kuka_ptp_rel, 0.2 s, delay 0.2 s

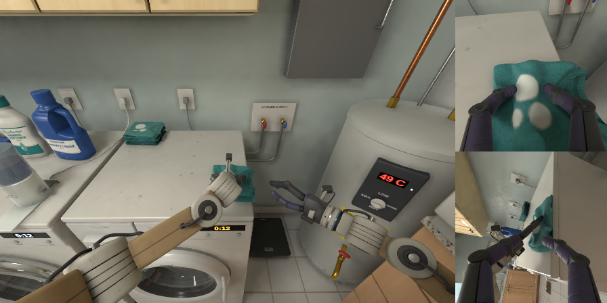R joints 10 40 -22 109 -20 -2 -153, 492 -171 69, 73 68 -11, 9 -25 -96, 34, tips 0 -25 146, 0 25 147. L joints 51 -12 -61 58 16 -60 132, 614 -37 19, 81 -10 -57, -12 -99 0, 41, tips 0 27 146, 0 -30 147. Torso joints 457. Base. Head -3 36. Camera 112 -7 493, 81 -4 -58, -5 -100 0

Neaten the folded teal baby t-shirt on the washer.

R: PTP_REL {A1 0.02, A2 -1.02, A3 -0.90, A4 -1.82, A5 0.61, A6 0.95, A7 -1.54}
R: GRIP(35.3)
L: PTP_REL {A1 0.11, A2 -0.25, A3 -0.02, A4 -0.34, A5 0.03, A6 0.06, A7 0.03}
L: GRIP(57.7)
L: SET_thumb({thumb_x 0.0, thumb_y 4.3, thumb_z -0.1})
L: SET_index({index_x 0.0, index_y -2.6, index_z -0.1})
